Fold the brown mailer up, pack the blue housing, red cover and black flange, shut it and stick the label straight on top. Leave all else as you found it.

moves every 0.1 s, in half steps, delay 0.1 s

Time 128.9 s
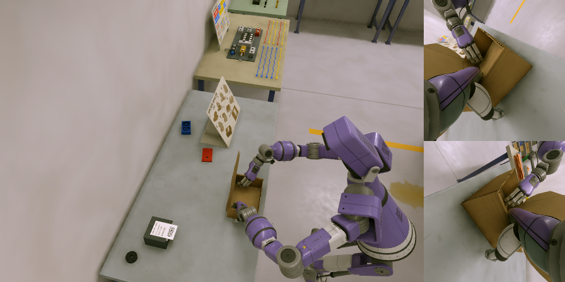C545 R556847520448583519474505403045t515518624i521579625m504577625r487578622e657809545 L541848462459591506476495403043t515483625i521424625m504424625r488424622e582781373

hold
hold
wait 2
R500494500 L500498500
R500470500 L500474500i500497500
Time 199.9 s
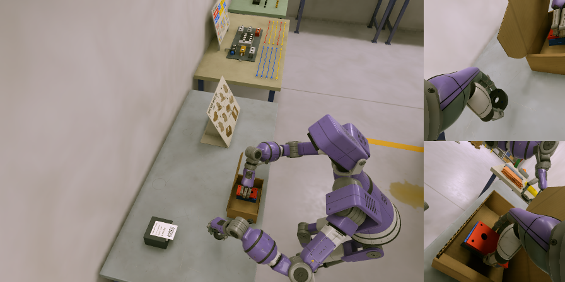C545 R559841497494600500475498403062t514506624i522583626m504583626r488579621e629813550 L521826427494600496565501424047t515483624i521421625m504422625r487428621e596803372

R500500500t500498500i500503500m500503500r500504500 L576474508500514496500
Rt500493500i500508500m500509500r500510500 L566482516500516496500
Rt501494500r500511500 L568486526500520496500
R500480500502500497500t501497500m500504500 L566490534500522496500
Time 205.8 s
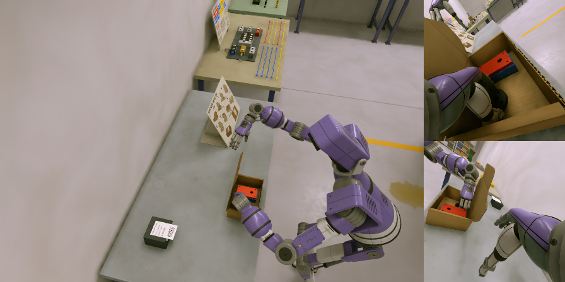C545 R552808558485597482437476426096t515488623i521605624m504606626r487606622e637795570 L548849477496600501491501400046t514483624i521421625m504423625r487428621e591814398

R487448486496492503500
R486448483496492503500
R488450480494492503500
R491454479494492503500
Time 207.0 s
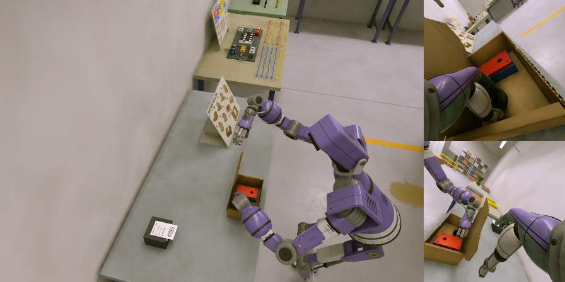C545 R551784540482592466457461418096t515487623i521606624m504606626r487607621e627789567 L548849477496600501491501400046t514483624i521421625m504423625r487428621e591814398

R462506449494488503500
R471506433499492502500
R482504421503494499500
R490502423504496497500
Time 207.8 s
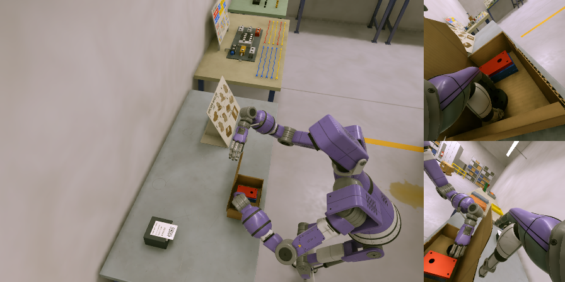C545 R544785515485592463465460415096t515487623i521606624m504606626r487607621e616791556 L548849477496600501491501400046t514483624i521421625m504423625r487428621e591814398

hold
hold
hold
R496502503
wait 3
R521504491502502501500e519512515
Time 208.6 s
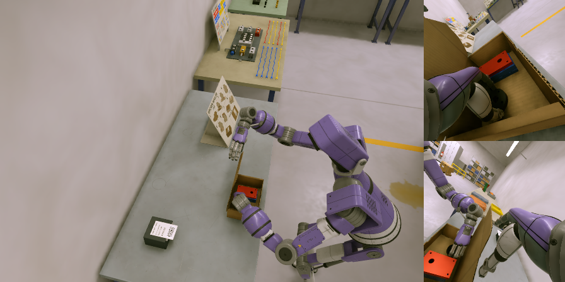C545 R544785515485592463465460415096t515487623i521606624m504606626r487607621e616791556 L548849477496600501491501400046t514483624i521421625m504423625r487428621e591814398

R544508483503506499500
R556510478504510497500
R556510474505514496500
R551514471505516496500
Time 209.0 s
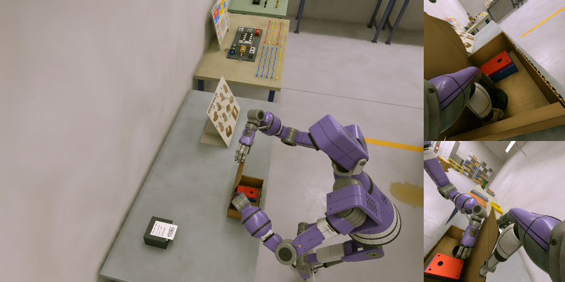C545 R553786511483593467460463416096t515487623i521606624m504606626r487607621e622796559 L548849477496600501491501400046t514483624i521421625m504423625r487428621e591814398

R546518471505518496500
R544528470505516496500
R544536470505512496500i502499500
R538542473505508496500
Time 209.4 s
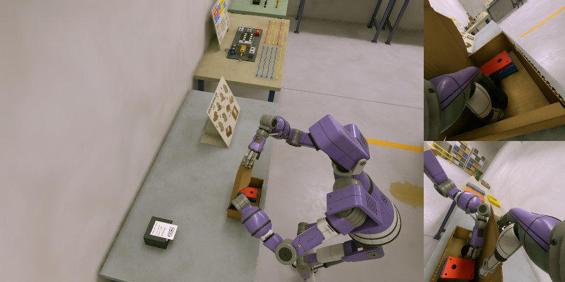C545 R564790505481594472448467421096t515487623i519607624m504606626r487607621e631801563 L548849477496600501491501400046t514484624i521421625m504423625r487428621e591814398

R532546475
R529548477502500497500i504499501
R524548481i505497502
R512548486
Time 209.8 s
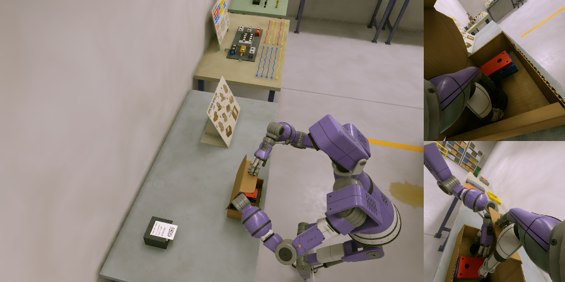C545 R571798500481595474445468423096t515488623i521607624m502609625r487607621e638807564 L548849477496600501491501400046t514483624i521421625m503423625r487428621e591814398

R499548490m502496501
R479542500i499500500m502495501
R461536508i498501499m502496500
R449528513m500499500r500495502
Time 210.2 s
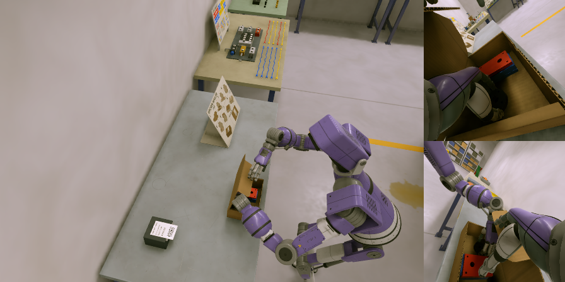C545 R570806499481595474445468423096t515487623i523605625m504606625r488611620e642811562 L548849477496600501491501400046t514483624i521421625m503423625r487428621e591814398

R448520515m500501500r499494502
R465514510r499494502
Rr498494502
Rr498494502
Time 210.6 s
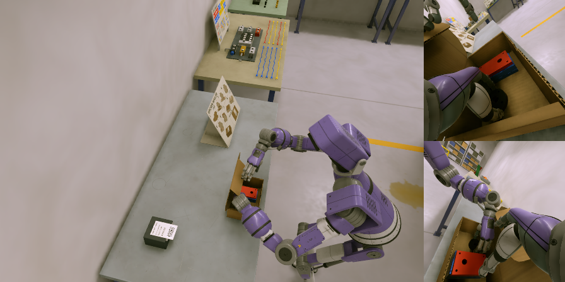C545 R563809501482595474446468422096t515488623i521601626m505606625r489609621e638811560 L548849477496600501491501400046t514483624i521421625m503423625r487428621e591814398

R494504503
hold
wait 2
Rr498496501
R501500503t500508502i500499500m499497500r499495501
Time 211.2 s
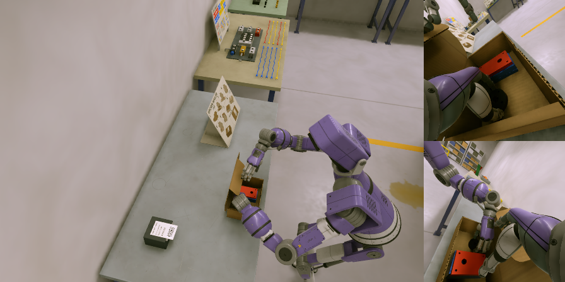C545 R562809501482595474446468422096t515488623i521601626m505606625r488607622e638810560 L548849477496600501491501400046t514483624i521421625m503423625r487428621e591814398

R520482497t500510502i500494500m499491500r499490500
R535464494t500508501i500492499m500488500r500488500
R525454500t500505500m500490500r500490500
R498452508t500503500i500499499r500495500
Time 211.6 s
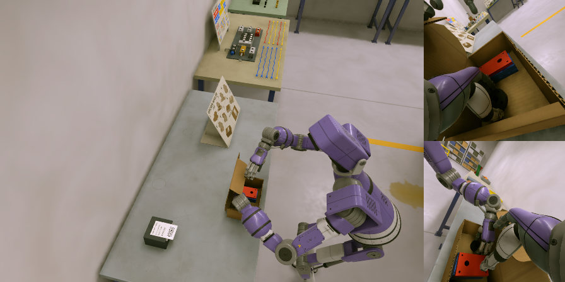C545 R567805500482595475445469422084t515497625i521594626m504598625r488598622e639809562 L548849477496600501491501400046t514483624i521421625m503423625r487428621e591814398

R471444518t500504500i499500500r500497500
R456442526t500507501i500495501m500498500
R461450538t500516501i500490501m500495500
R473466553499498502500t500520500i500488500m500493500
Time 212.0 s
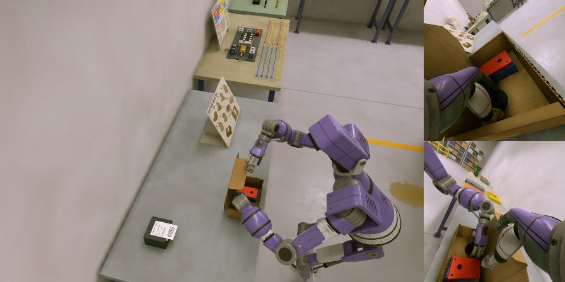C545 R563793503482595475445469422075t515502625i521591626m504592625r488593622e632802563 L548849477496600501491501400046t514483624i521421625m503423625r487428621e591814398

R484480578499494502500t500495499i500505499m500501500
R493488599497492501500m500505500
R496494610497492501500
R494498609497492501500m499503500
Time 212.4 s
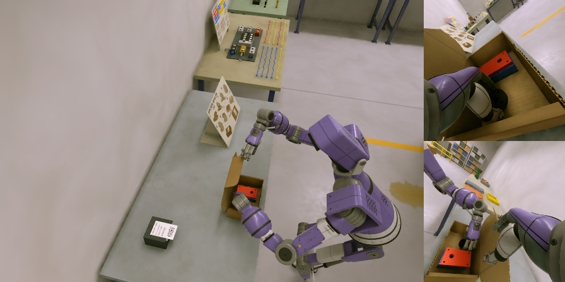C545 R560787519483595473449468420069t515507625i521589625m505591625r488593622e632797566 L548849477496600501491501400046t514483624i521421625m503423625r487428621e591814398

R483502596499492497500m499501500
R468512578504496493500m500499500
R443528557507498488500
R428540540509500484500
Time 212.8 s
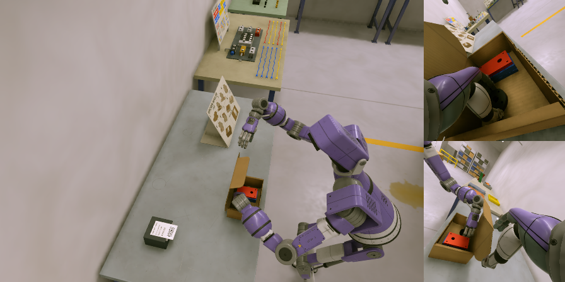C545 R557787540486595471453468418076t515502625i521592625m504593625r488593622e632792569 L548849477496600501491501400046t514483624i521421625m503423625r487428621e591814398

R435548523509500484500
R452556512508500486500
R481568501505502491500
R504576493
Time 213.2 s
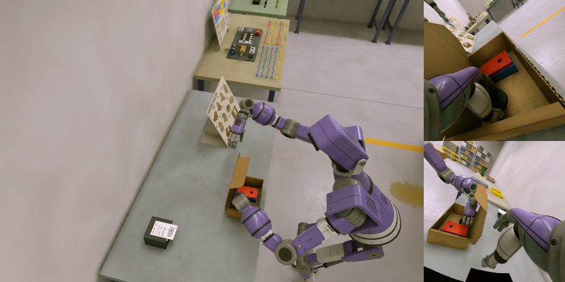C545 R545797546497597475450477416076t515502625i521592625m504592625r488593622e620785563 L548849477496600501491501400046t514483624i521421625m504423625r487428621e591814398

R518576492
R519562490
R511536492
hold
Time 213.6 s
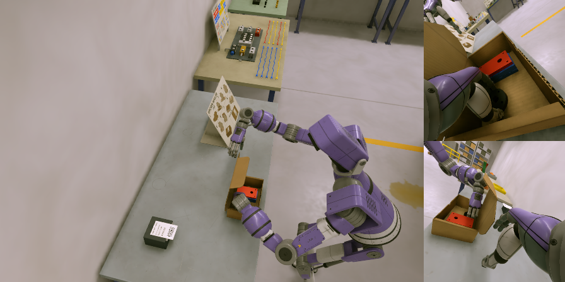C545 R548814544498597476449479417076t515502625i521592625m504592625r488593622e626795564 L548849477496600501491501400046t514483624i521421625m503423625r487428621e591814398

hold
R502502501
R522508494498498503500
R541512484494496510500
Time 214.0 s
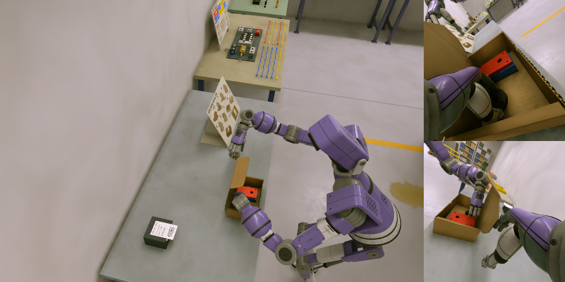C545 R549814544498597476449478417076t515502625i521592625m504592625r488593622e627795564 L548849477496600501491501400046t514483624i521421625m504423625r487428621e591814398

R549516477489494517500
R548516472482492520500
R535516462480490519500
R524514454481488517500
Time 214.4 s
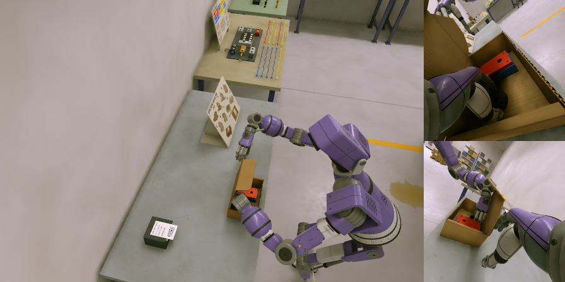C545 R558817539487594469455466417075t515502625i520590625m504592625r488593622e639804566 L548849478496600501491501400046t514483624i521421625m504423625r487428621e591814398

R514508446483490514500i502504500
R508504445485494510500
R508504440491500509500i503505500
R508504440496506507500i502504500
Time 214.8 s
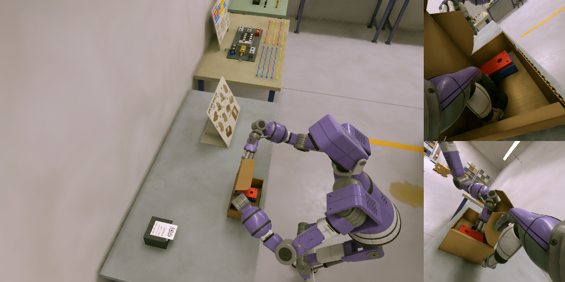C545 R562818527479587456465451420074t515502625i521592625m503589625r488593622e646814562 L548849478496600501491501400046t514483624i521421625m504423625r487428621e591814398

R498504442502510505500i499500500m501504500
R484504447505514507500i499499500m500503500
R465504455505516507500i499498500m500501500
R454504468503518506500r499504500
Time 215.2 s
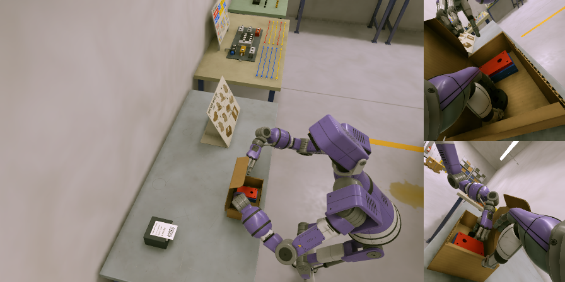C545 R562818516471586459461450422076t515502625i521593625m504592625r488590622e649817559 L548849478496600501491501400046t514483624i521421625m503423625r487428621e591814398

R450506479503518506500
R450508486503516506500r499504500
R469504494r499504500
R487502499
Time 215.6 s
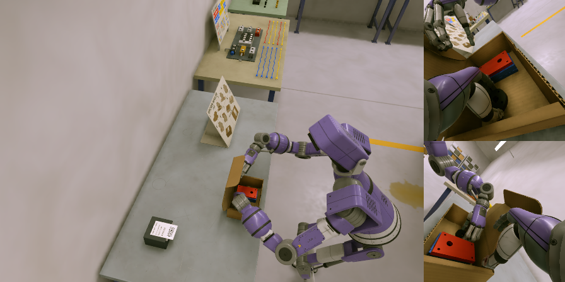C545 R552819511462586465454450427076t515502625i521592625m504593625r488591622e645819555 L548849478496600501491501400046t514483624i521421625m503423625r487428621e591814398

R496502500500502500500
hold
R497502501r499504499
R503502504500498500500
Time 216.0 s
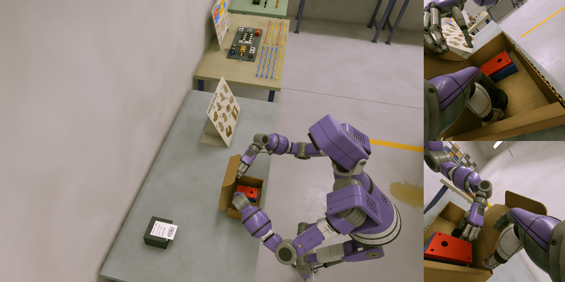C545 R550819510461586466453450427076t515502625i521592625m504593625r488592622e644819554 L548849478496600501491501400046t514483624i521421625m503423625r487428621e591814398

R529498509497490496500
R557496516495480493500r499502500
R577496518496478491500
R583496512496480491500r499499500
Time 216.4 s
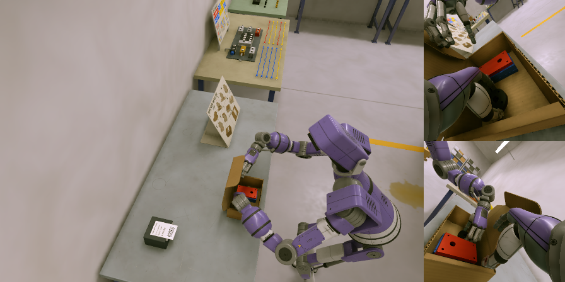C545 R557819512466586462458449425076t515502625i521592625m504593625r487596621e648819557 L548849478496600501491501400046t514483624i521421625m503423625r487428621e591814398

R578498507496484491500r500499500
R569500504498486492500r500498500
R540500502r501498501
R513502501499496497500
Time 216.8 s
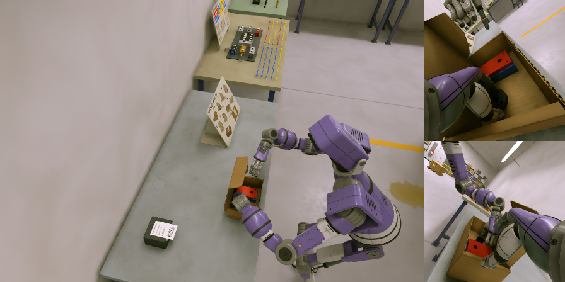C545 R574818513475586456464450421076t515502624i521592625m504593625r487594621e658818561 L548849478496600501491501400046t514483624i521421625m503423625r487428621e591814398

R500502500
hold
hold
hold
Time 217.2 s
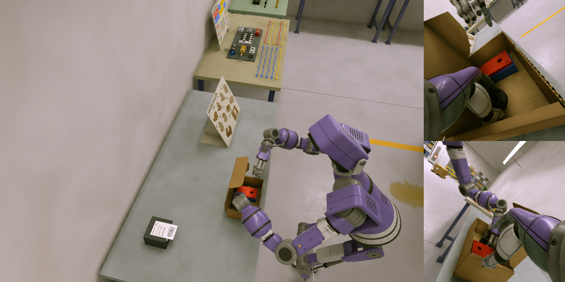C545 R576818513477586456465450421076t515502624i521592625m504593625r487593622e659818562 L548849478496600501491501400046t514483624i521421625m503423625r487428621e591814398

R492504486509518491500t500503500i500496500m500497500r500498500
R486506472519536483500t500508500i500491500m500491500r500492500
R483504465522544480500t500512500i500488500m500488500r500489500
R479504463525548480500t499511500i500488500m500488500r500489500
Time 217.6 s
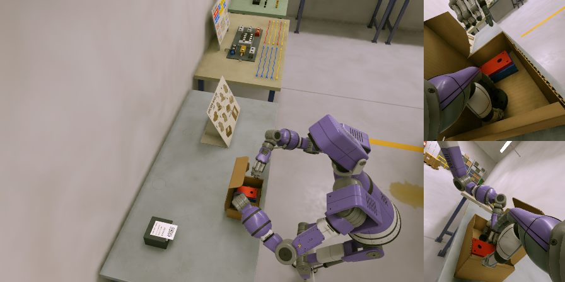C545 R575819511477591465452458423068t516505625i521587625m504589625r487590622e659817563 L548849478496600501491501400046t514483624i521421625m503423625r487428621e591814398

R478506461526550478500t499510500i500488500m500488500r500488500
R478506461525550480500t500510500i500488500m500488500r500488500e427508462
R475508463524548481500t500509500i500488500m500488500r500487499
R475516470521546482500t500510500i500495500m500493500
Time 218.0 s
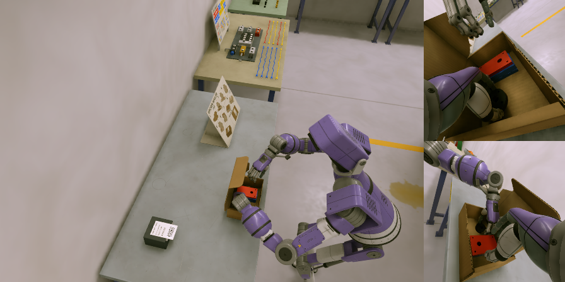C545 R571820503485598491421482441039t515518625i521571625m504573625r487574622e647817559 L548849478496600501491501400046t514483624i521421625m503423625r487428621e591814398

R474540481514544487500t500510500i500495500m500495500r500494500
R474562493508540493500t500503499i500496499m500498499r500496500
R477574501504534497500t501514495i500488497m500493498
R477574503502530501500t500502500i500499500m500499500
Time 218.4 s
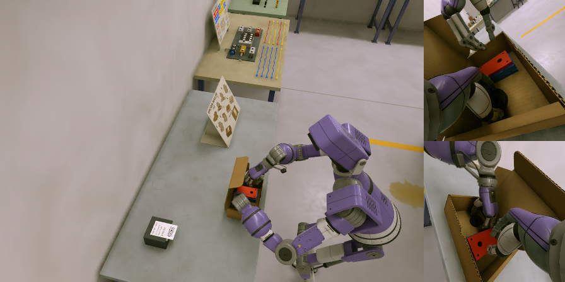C545 R566828499494600505405496468020t515529624i521563625m504564625r487564622e638820549 L548849478496600501491501400046t514483624i521421625m503423625r487428621e591814399

R484562505500520500500t501512497i500495499m500497499
R492542502500508500500t500494502i500505501m500502501
R496522503t500495502i500504501m500501501
Rt500491503i500506502
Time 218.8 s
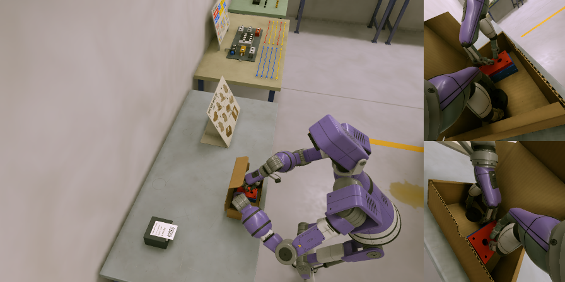C545 R563839500494600506401495484006t515538622i521557624m504561624r487563621e641824545 L548849478496600501491501400046t514483624i521421625m503423625r487428621e591814398

Rt500490503i500507502
Rt500488503i500507502
Rt500487504i500507502 L497502501500500500500
Rt500486504i500508502
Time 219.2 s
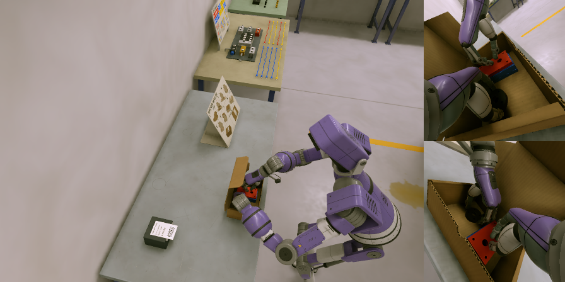C545 R563839500494600506401495484009t515538622i521559624m504563625r487563621e641824545 L548849477496600501491501400046t514483624i521421625m503423625r487428621e591814399

Rt500485504
Rt500485504
Rt500484503 L499500502
Rt500483503i501502501
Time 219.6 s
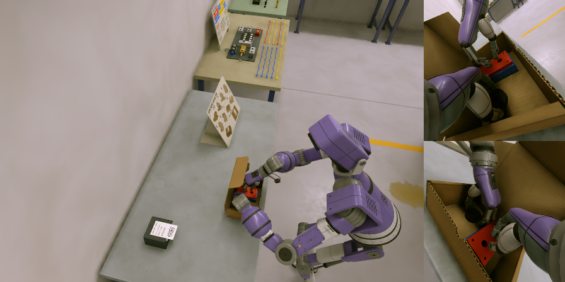C545 R562839500494600506401495484013t515536624i521566626m504563625r487563621e641824545 L548849478496600501491501400046t514483624i521421625m503422625r487428621e591814398

Rt500482503i501500501
Rt499481503
Rt499481503i500499500 Lt504463489i499524495
R507526504502500497500t499480503 Lt502481497i500512499m500506499
Ri500499499 L498502499t500501500i500500501m500500501
Rt499479502 Li500499500m500499500r500499500
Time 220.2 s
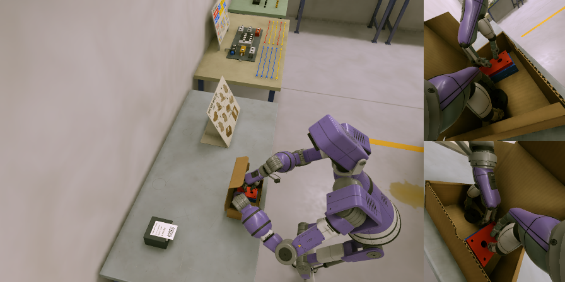C545 R562839500494600506401495484014t516534624i521565626m504563625r487563621e641824545 L548849478496600501491501400048t514484624i521421625m503422626r487428621e591814398

Ri500499499 Lt500501500i500498500m500498500r500498500
Rt498478503i500499500 L499502502t500501499i500498499m500498499r500497500
Rt498478503i500499500 Lt500502500i500497500m500497500r500496500
R507524504t500495501i500497499m500498499 Lt500510500i500491500m500492500r500488500
